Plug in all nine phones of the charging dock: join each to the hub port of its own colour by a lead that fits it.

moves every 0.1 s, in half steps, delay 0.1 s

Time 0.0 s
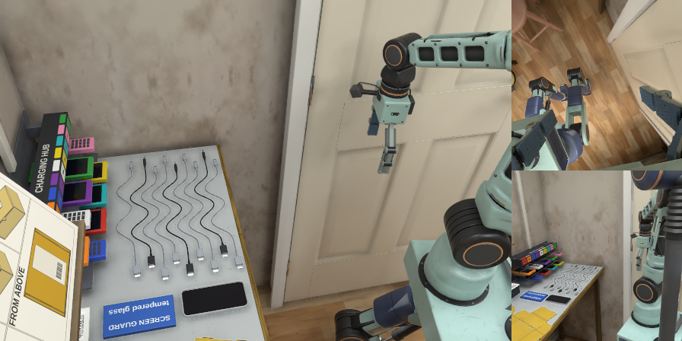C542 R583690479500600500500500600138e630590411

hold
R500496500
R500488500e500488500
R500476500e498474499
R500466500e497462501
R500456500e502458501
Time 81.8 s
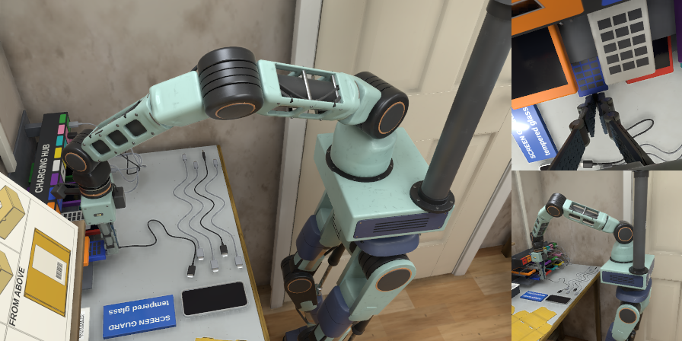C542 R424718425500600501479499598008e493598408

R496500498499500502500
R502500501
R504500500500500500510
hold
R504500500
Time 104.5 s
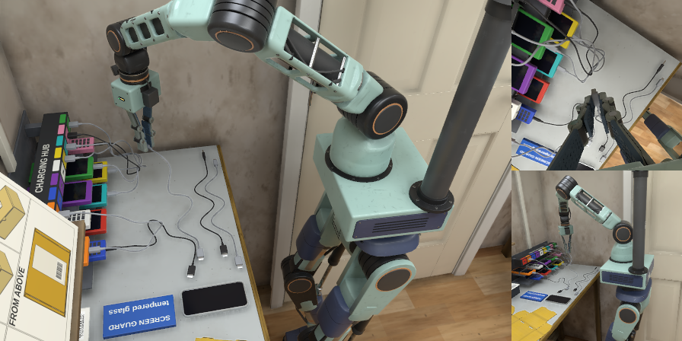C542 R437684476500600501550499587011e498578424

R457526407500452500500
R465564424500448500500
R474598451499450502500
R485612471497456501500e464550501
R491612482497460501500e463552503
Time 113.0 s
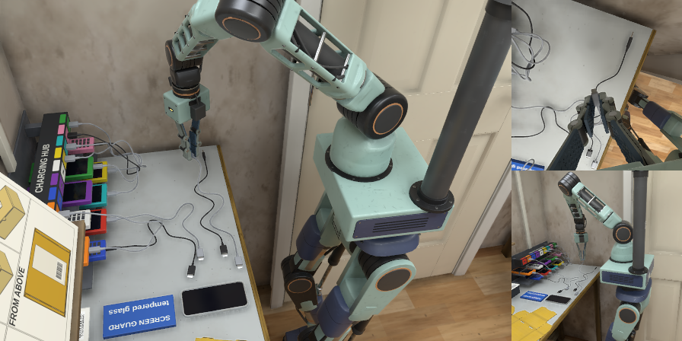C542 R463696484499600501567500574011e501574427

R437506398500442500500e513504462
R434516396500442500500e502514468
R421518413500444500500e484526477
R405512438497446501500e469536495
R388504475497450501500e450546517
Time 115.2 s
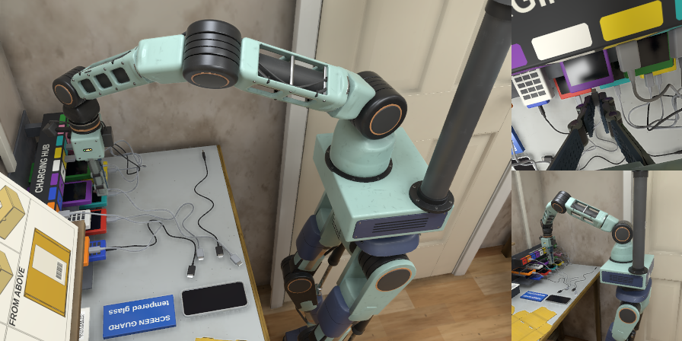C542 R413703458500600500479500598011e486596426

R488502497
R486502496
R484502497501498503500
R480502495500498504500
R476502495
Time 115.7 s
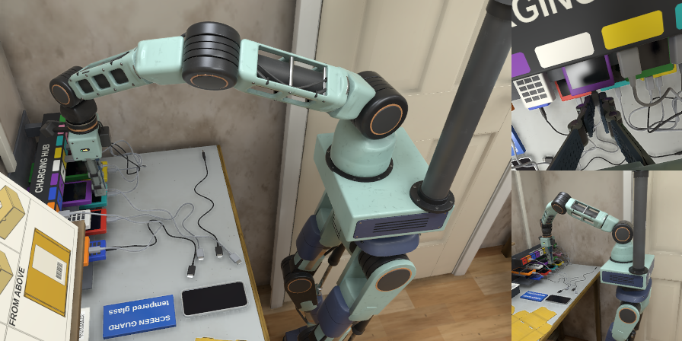C542 R412703458500600500478500598011e485598427

R474502494499500506500
R476502495
hold
hold
R488502497498500504500
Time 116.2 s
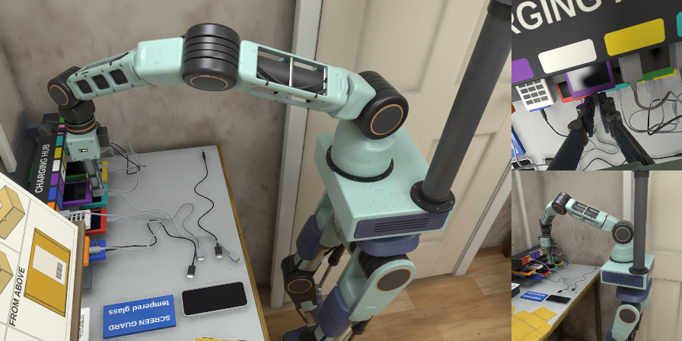C542 R411703458500600500478500598011e484598427

R496502498499500502500
R500502500500500500500
R504502500500500500510
R504502500500500500509
hold
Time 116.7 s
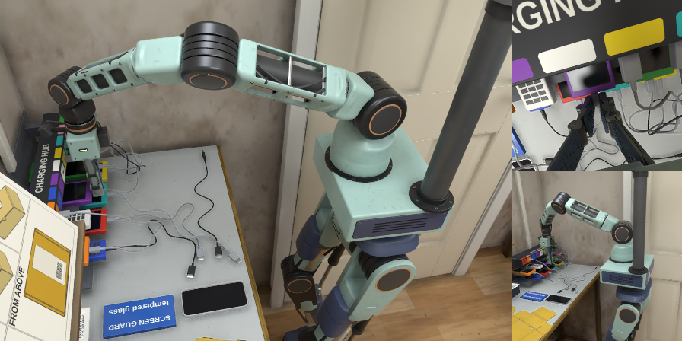C542 R411703458499600500478500598012e485597427

R500498500
R500496500
R500478500
R502456501
R501438503
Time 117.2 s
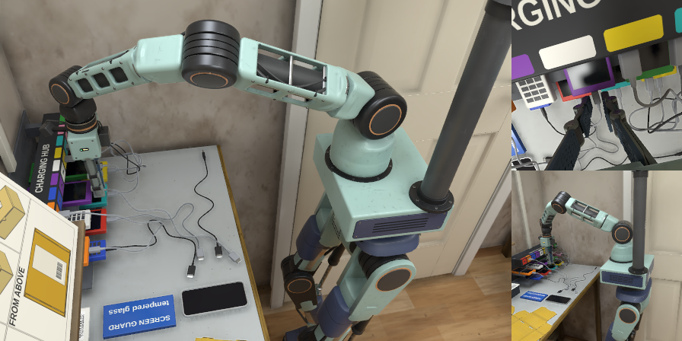C542 R411702458500600500478500598020e486596427

R502430501e517472497
R502428501e518472495
R506432496500496500527
R530450492500478500500
R560476486499458502500
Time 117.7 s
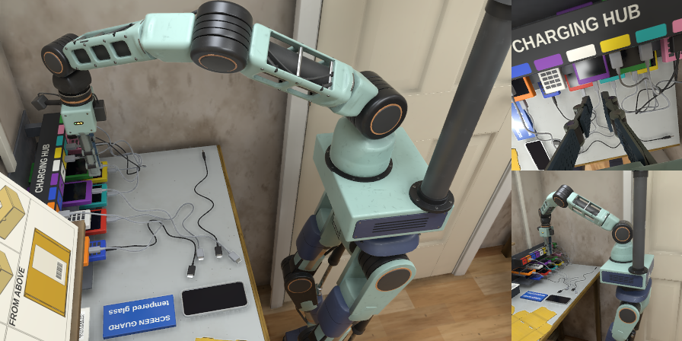C542 R413682457499600500475500597025e493585426

R576502478498444504500
R579520477498440504500
R581532478499438502500e548454500
R579534477499438502500e541460506
R577536476497438501500e535464514
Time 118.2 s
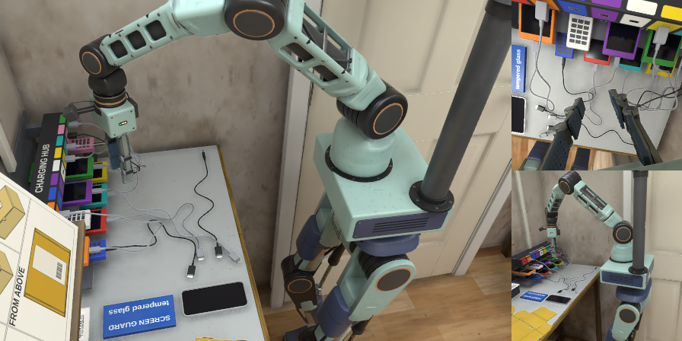C542 R432685453496600498434499575047e504571426

R576536478497438501500e530468521
R578538479497438501500e527472523
R576536478496440500500e522478524
R579536477496438498500
R576536478496438498500
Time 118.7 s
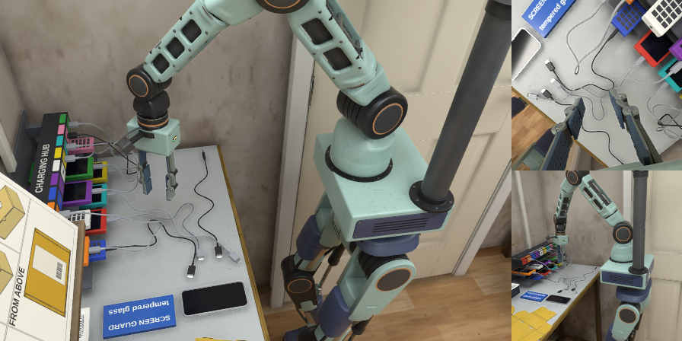C542 R453695447497600493404499526047e513563431

R575536476496438500500
R575536476496438500500
R577536476496438498500
R577538476497438496500
R573536476497440496500
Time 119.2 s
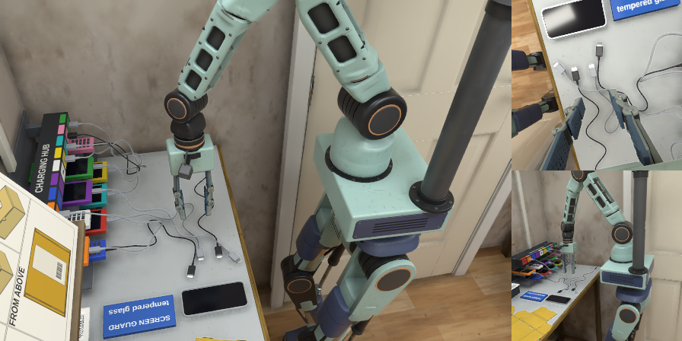C542 R474705441503599490405499469047e516560438

R567532478495446496500
R554524483496458498500
R536518488498470499500
R519508493498484499500
hold
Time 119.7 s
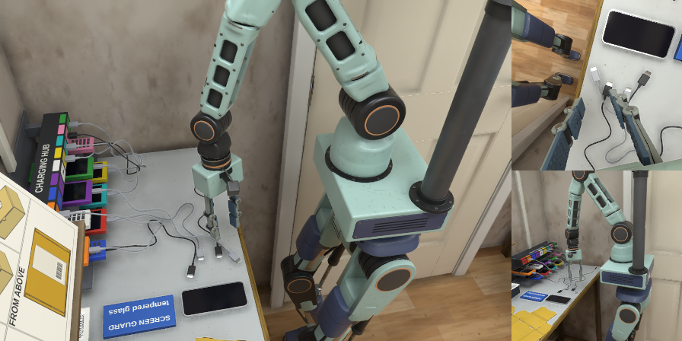C542 R490712436509599491428500431047e513561441

hold
hold
R504516491504502502477e488506501
R510530478505502504500e478516494
R515544467506500505500e470524479
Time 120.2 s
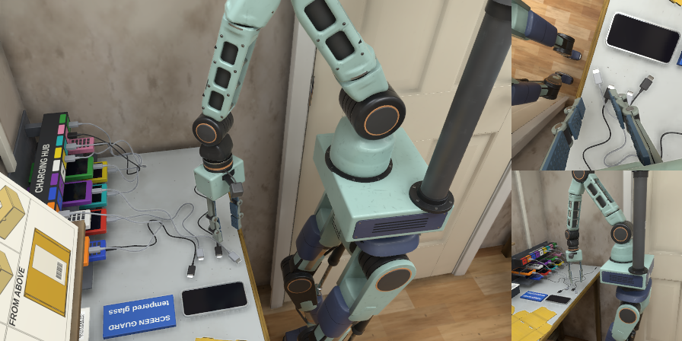C542 R491714435509599491429500429045e512561442

R516550466508500506500e466532469
R511548476e464534479
R504536491501500503497e469528496
R499520502e480516506
R499508502499500502479
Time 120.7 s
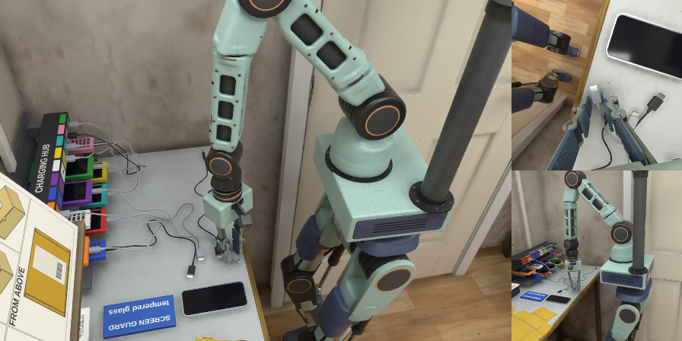C542 R494726429505600496429501429021e504569436

hold
hold
hold
hold
hold
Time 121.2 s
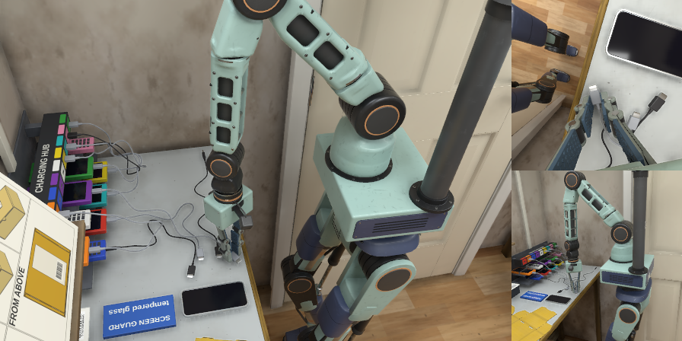C542 R494727429504600496429500429016e502570437

R500476500500502500500
R493452501501508498500
R470436508499526497500
R443432513496546498500
R428428517496560498500
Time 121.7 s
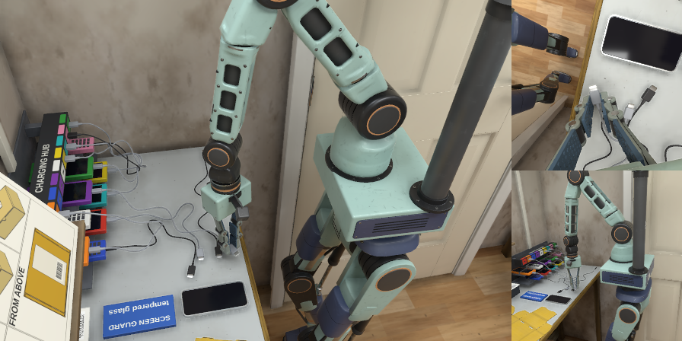C542 R491718430504600495423500436016e510564436

R425426518496564498500
R426426516498564499500
R425428518498564499500e526486488
R424434517498564499500e517494488
R422440517496562500500e506500492
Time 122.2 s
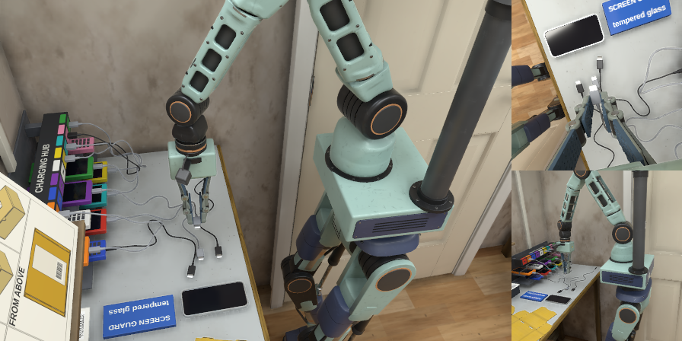C542 R472698434501599490401500489016e521557435

R414450519497564501500
R409462520497562501500
R406472518496562503500
R402474521496564503500
R402480521498564504500
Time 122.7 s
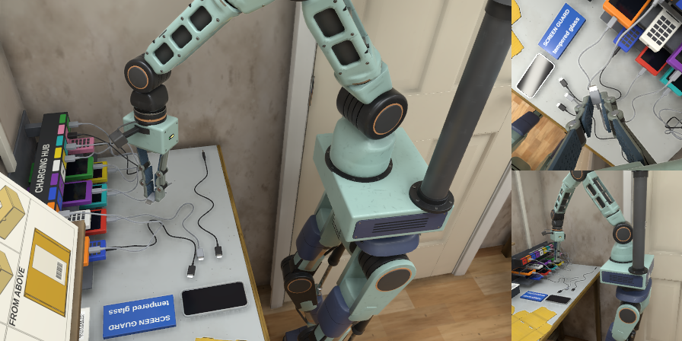C542 R448685439494599488411500546016e518560432

R399484519498564504500
R398494516497564505500e451546473
R399502517497564505500
R407510516499558506500
R415512516500552504500
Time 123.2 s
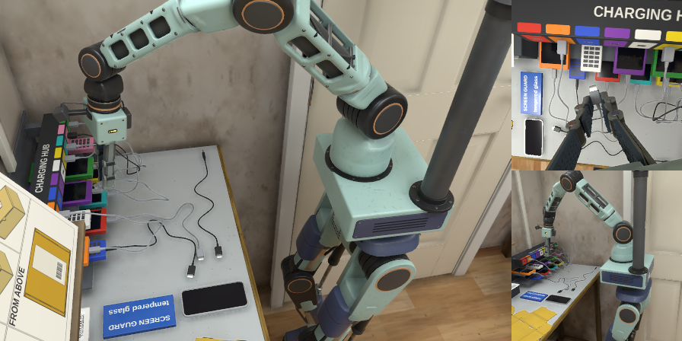C542 R421682443486599492453500588016e504571426

R437514508500534504500
R453514500500518504500
R477510498499506502500
hold
R500500500
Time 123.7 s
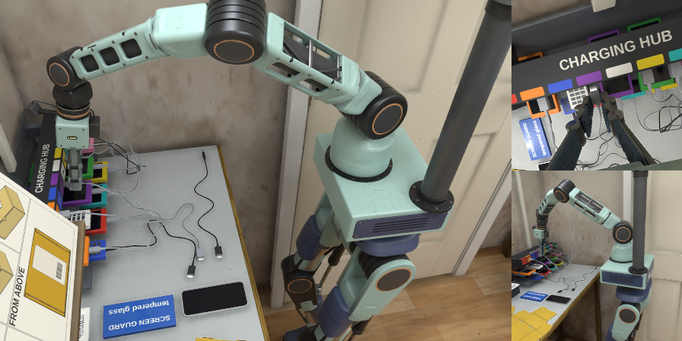C542 R405685445482598496479500598016e495582424

hold
hold
hold
hold
hold
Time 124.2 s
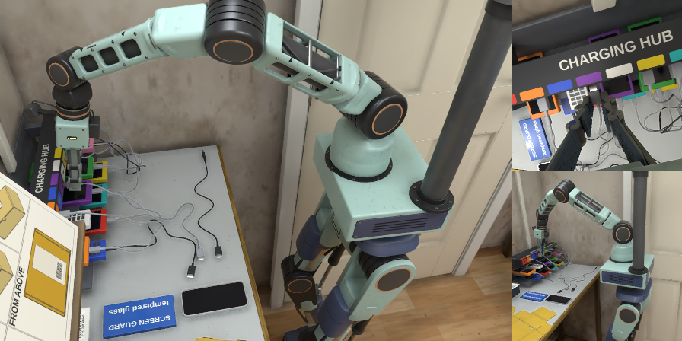C542 R405685445482598496478500598016e495582424

hold
R498500499
R496500498
R492500498
R490500498499500502500
R488500497
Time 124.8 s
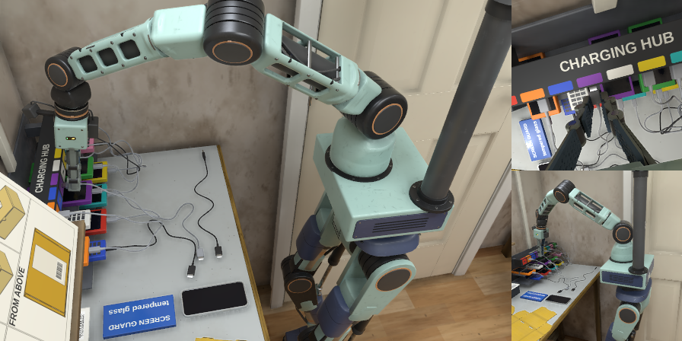C542 R405685444482598496478500598016e495583424

R486500496
R484500497501500503500
R482500496500500504500
R480500495
R478500494
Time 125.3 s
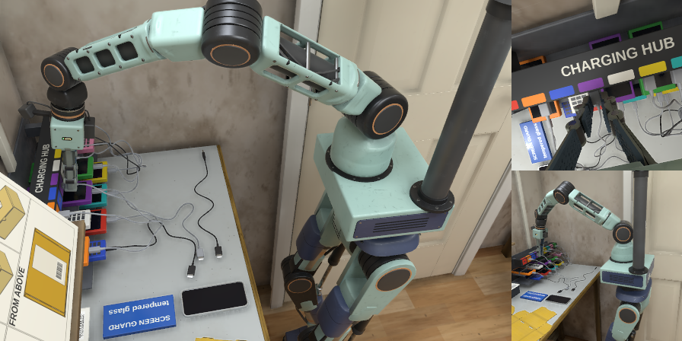C542 R403685444481598496478500598016e494584424

hold
R478500496499500506500
hold
hold
R488500497499500506500
R496500498500500504500
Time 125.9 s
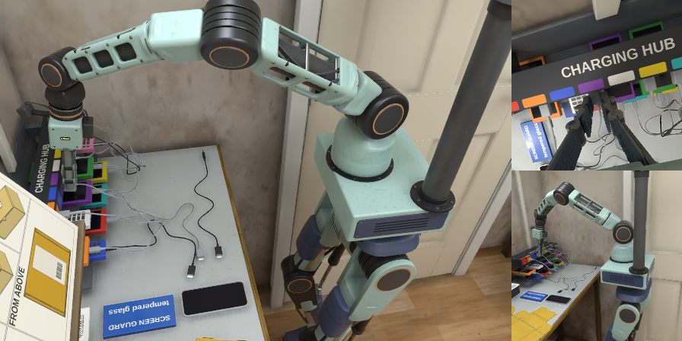C542 R403685444483598496479500598016e493585425

R502500501
R504500500500500500510e503498493
R504500500500500500509e501502494
hold
hold
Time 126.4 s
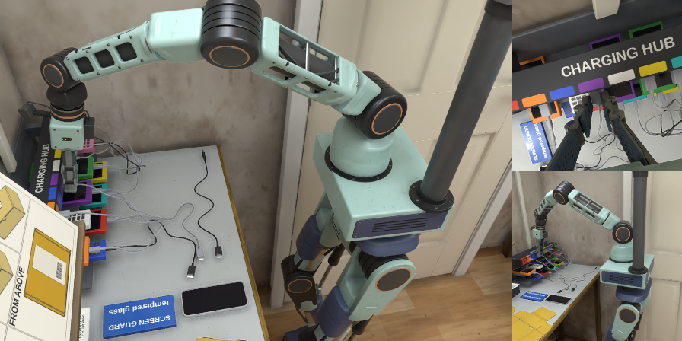C542 R403685444482598496479500598023e494584423

R501496503
R505480504500502500500
R514466513500506500500
R538472537501520498500
R562490562501536494503
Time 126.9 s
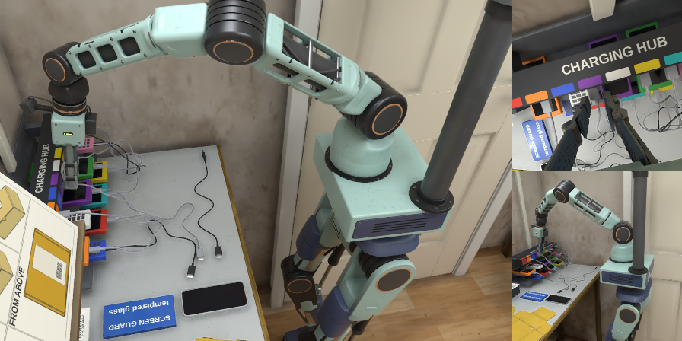C542 R405681445481598497481500598025e496582424

R575502575499546493500
R581508582499550493500e521478499
R584512585499550493500e515484500
R578516583499550493500e508490506
R578520583499550493500e502494510
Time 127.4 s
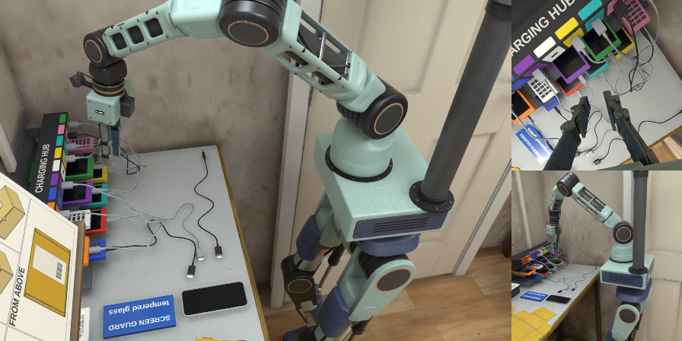C542 R424681465486599503521501598028e502574424

R579522581499550493500e496498514
R580526584499550493500e491502520
R578530583496550494500e484508526
R574540578496550494500
R571552575496550494500
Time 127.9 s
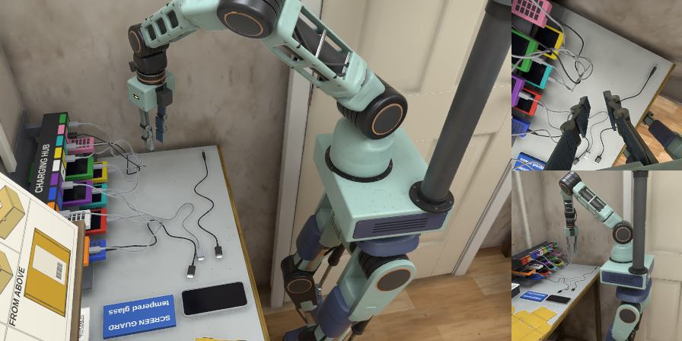C542 R445688488493600505564501577028e501574430

R565564568495550496500
R563572564495548496500
R559570563497546496500
R553564558496542498500e462544548
R541550544496534498500e472536542
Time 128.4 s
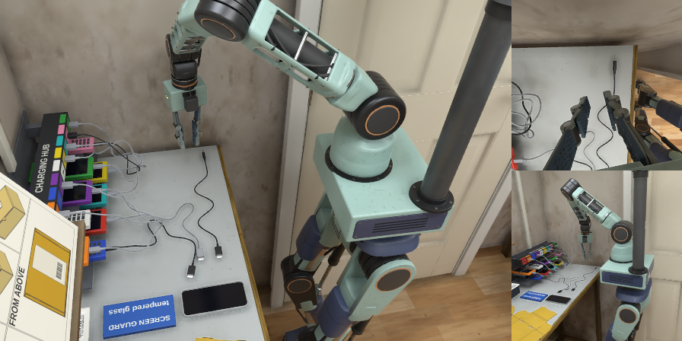C542 R464707509499600502593500537028e489585445

R529536529498524499500e483524532
R515518516500512500500e492512516
hold
hold
hold
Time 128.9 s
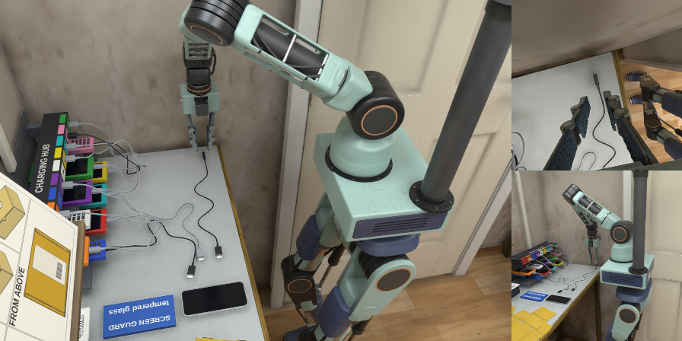C542 R469713514500600500597500522028e486588449

R500514509500500500488
R501532518
R502546525
R501552527
R501544518
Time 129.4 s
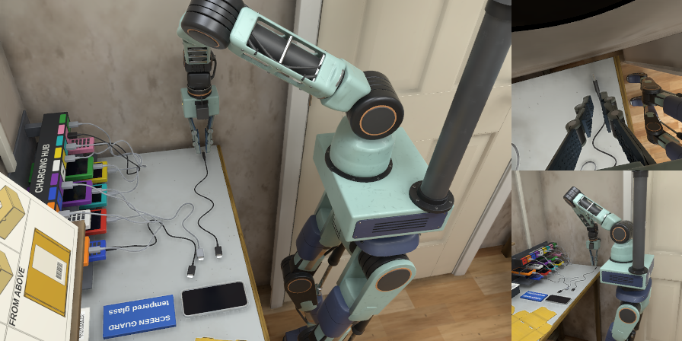C542 R469719518500600500597500522016e484592453

R499536506500502500497
R500518500
R500508500502500501487
hold
hold
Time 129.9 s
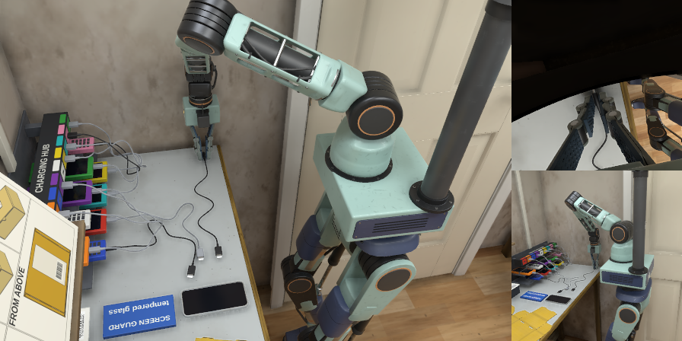C542 R469727520500600501598500522009e482597457

hold
hold
hold
R499478497500498500500e503490488
R495452491500494500500e511474476
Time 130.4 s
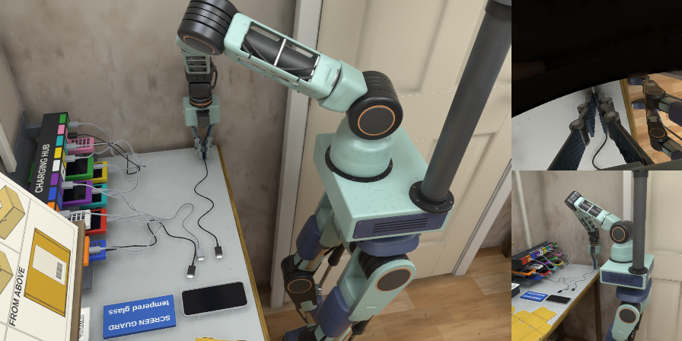C542 R469727520500600501598500522008e482597457

R480432467500480500500e522456457
R468424441501464498500e530446441
R458420425499454497500e536444433
R453416421498450499500e541446435
R451418420498448499500
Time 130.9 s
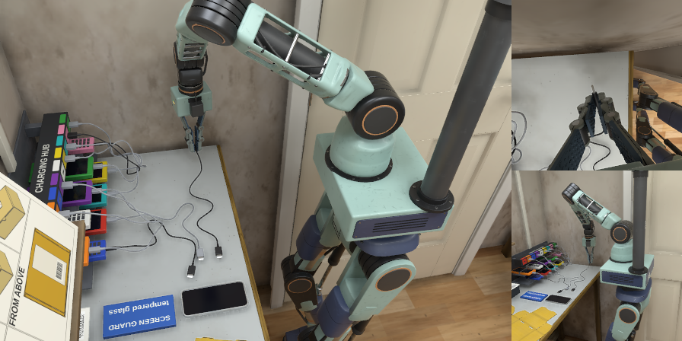C542 R463709509500600501590500544008e488585445

R450418417500448500500
R451422415500450500500
R449426415498450499500
R446438408498448499500
R440454401498448499500e523490464
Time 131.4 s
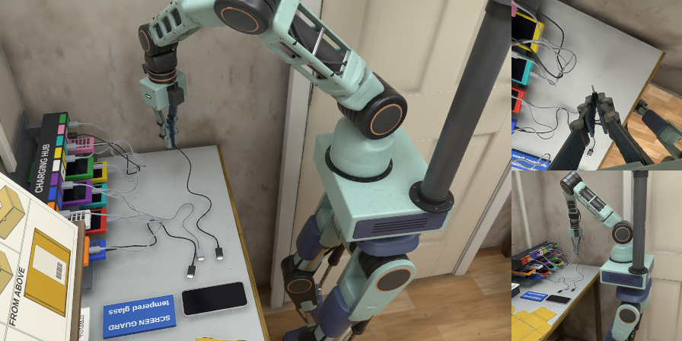C542 R450688486499600501559500581008e501573431

R438476396500448500500e509504462
R436490395500448500500e500512467
R436498395500450500500
R433500392497450501500
R433500392497450501500
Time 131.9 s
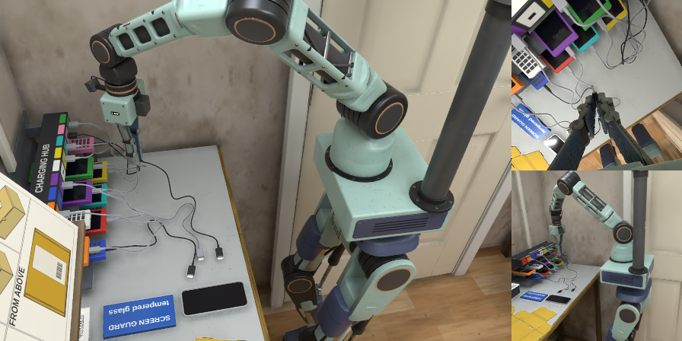C542 R432681455500600501510499600008e503575421

R439504399497452501500
R459532432499466502500
R477562463499482502500e476538485
R491580487e475538488
R497580496e477534494
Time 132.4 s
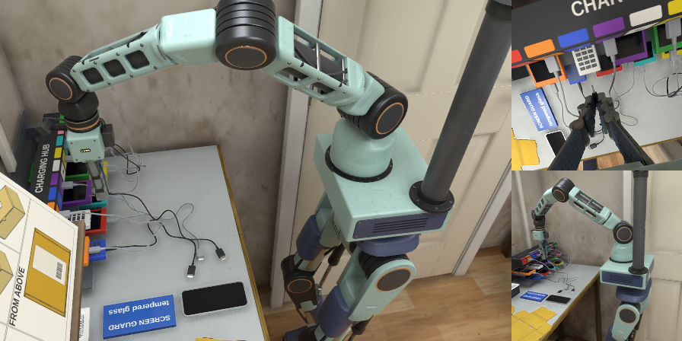C542 R421688437500600501479499598008e499582417

R497566501499500502500e479530497
R495548502
R496526500
hold
hold
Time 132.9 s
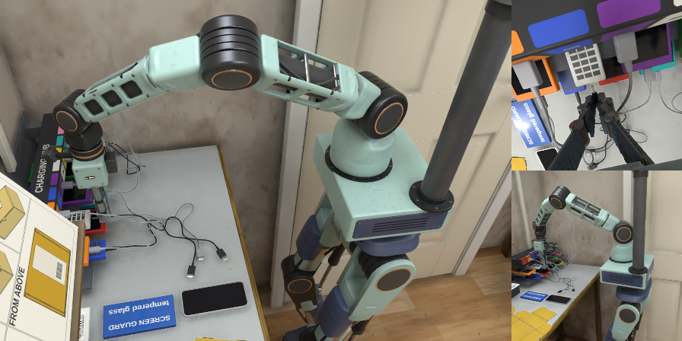C542 R420703436500600500478500598008e493590416

hold
hold
R498498499501500498500
R495498497
R490498498
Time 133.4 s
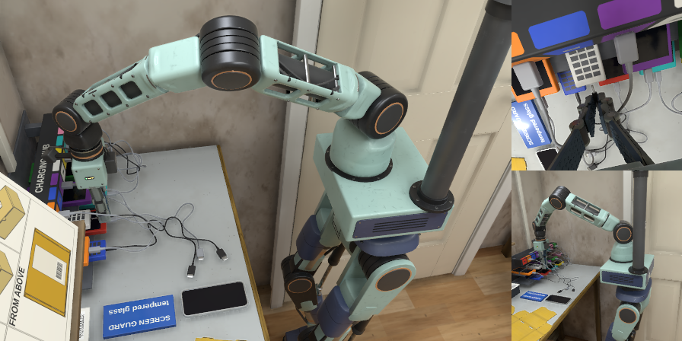C542 R420703436500600500478500598008e493590416

R489500499
R489500499499500502500
R488500497
R486498496
R484498497
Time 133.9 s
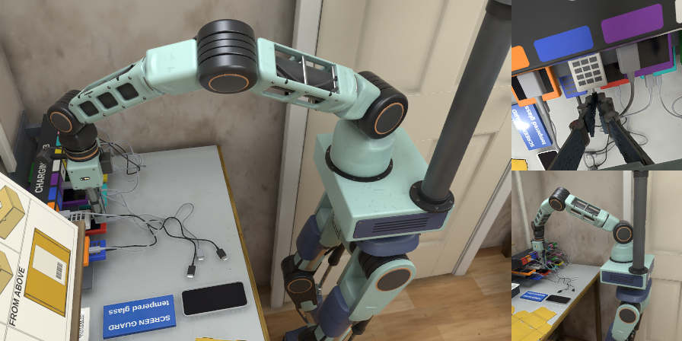C542 R418703435500600500478500598008e492592416

R484498497
R480498495500500504500
R476500495499500506500
R478500494
R480498495
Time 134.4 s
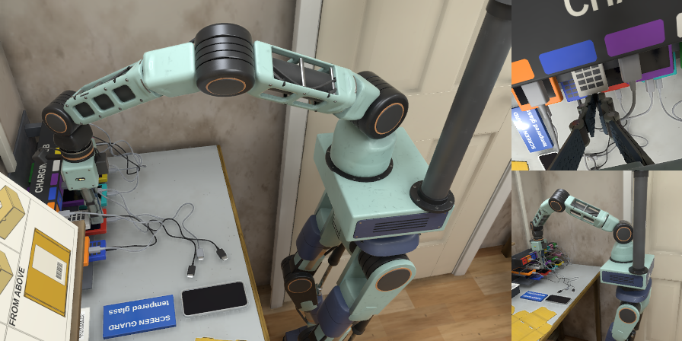C542 R416703435500600500478500598008e491593417

hold
hold
R488498497500500504500
R496498498499500502500
R502498501
R504498500500500500510
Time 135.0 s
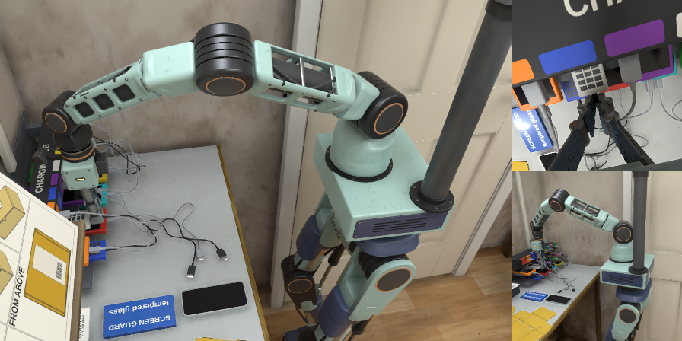C542 R416703435500600500478500598008e491593417

R504498500
hold
hold
R500498500
R502480501
R502458501
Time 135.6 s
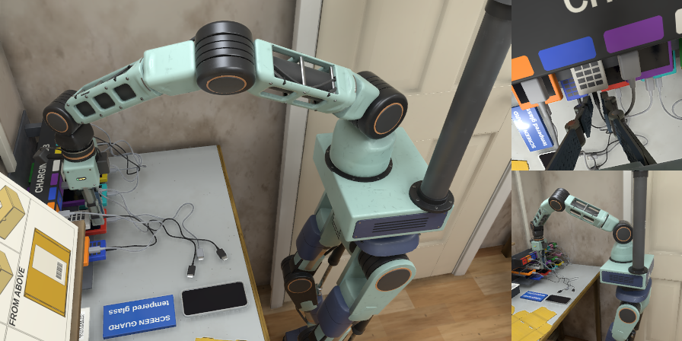C542 R416703435500600500478500598018e491592417

R502442501
R502436501
R500434500500500500500e518474499
R506434501500496500530e522472499
R534450503499482502500e538454500
